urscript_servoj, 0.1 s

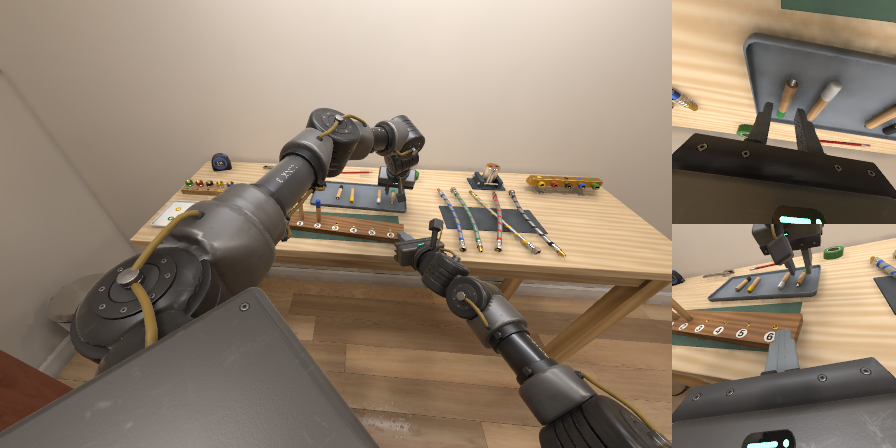R joints 60 -21 -80 49 -10 -14 -122, 593 354 33, 45 83 -33, 88 -47 0, 0. L joints 95 33 -117 46 -56 -6 144, 748 517 36, 41 32 -85, -60 80 0, 31. Torso joints 650. Camera 104 64 535, 49 58 -65, 76 -64 0
servoj([1.0460, -0.3652, -1.3911, 0.8491, -0.1682, -0.2409, -2.1322]) # right
rq_move(255) # right
servoj([1.6524, 0.5730, -2.0358, 0.7958, -0.9828, -0.0985, 2.5089]) # left
rq_move(183) # left
set_torso([0.650])

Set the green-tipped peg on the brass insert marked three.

servoj([1.0465, -0.3707, -1.3929, 0.8296, -0.1814, -0.2385, -2.1300]) # right
servoj([1.6238, 0.5604, -2.0382, 0.7508, -0.9534, -0.0792, 2.4808]) # left
